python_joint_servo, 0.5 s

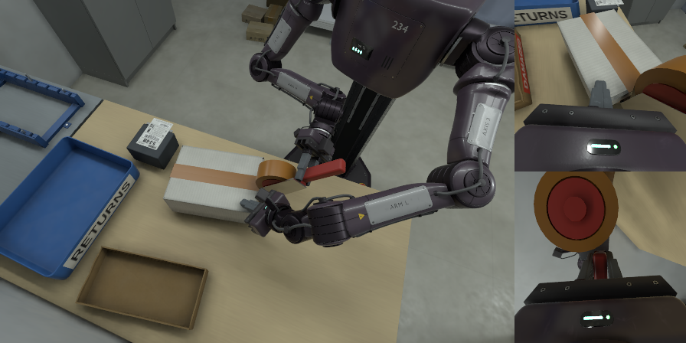R joints 24 21 -81 120 65 -43 -48, 471 57 191, 92 32 -22, -37 57 -73, 23. L joints 69 24 -74 63 -56 21 -142, 604 -28 120, 4 -78 -62, -100 -4 -1, 0. Torso joints 720. Base. Camera 800 182 834, -36 -31 -88, -66 75 1
right.servo_j([0.425, 0.363, -1.419, 2.097, 1.134, -0.748, -0.837])
right.gripper.move(0.023)
left.servo_j([1.212, 0.420, -1.285, 1.105, -0.984, 0.364, -2.470])
left.gripper.move(0.000)
torso.move(0.720)
base.move(0.000, 0.000, 0.000)

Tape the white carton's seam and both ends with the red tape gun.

right.servo_j([0.439, 0.453, -1.293, 2.196, 0.942, -0.883, -0.562])
right.gripper.move(0.000)
left.servo_j([1.209, 0.413, -1.295, 1.096, -0.986, 0.355, -2.470])
